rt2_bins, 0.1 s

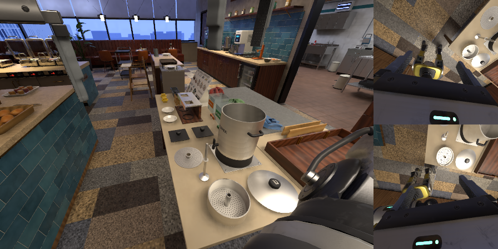R 270 -299 587, 0 0 -100, 0 -100 0, 110. L 341 -2 532, 0 0 -100, 0 -100 0, 110. Base. Camera 109 -56 597, 65 -53 -54, -63 -78 0

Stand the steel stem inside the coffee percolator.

0 128 127 128 128 128 127 0 128 128 128 128 128 128 0 128 128 128
